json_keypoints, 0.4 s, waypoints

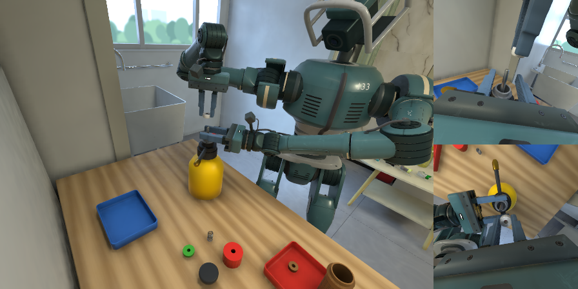R 290 -371 305, 1 -1 -100, 18 -98 1, 23. L 299 -367 240, 9 -100 0, -100 -9 0, 43. Base. Camera 851 -161 534, -83 -25 -50, -33 94 7
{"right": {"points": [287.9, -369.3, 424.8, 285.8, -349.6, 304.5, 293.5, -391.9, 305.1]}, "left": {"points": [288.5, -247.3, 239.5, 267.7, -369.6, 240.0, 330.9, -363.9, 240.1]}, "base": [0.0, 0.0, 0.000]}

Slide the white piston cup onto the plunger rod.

{"right": {"points": [277.8, -359.7, 412.9, 276.9, -341.5, 292.8, 280.4, -379.5, 293.1]}, "left": {"points": [288.8, -247.6, 239.6, 267.9, -370.0, 239.7, 331.0, -364.3, 239.8]}, "base": [-0.1, 0.0, 0.000]}
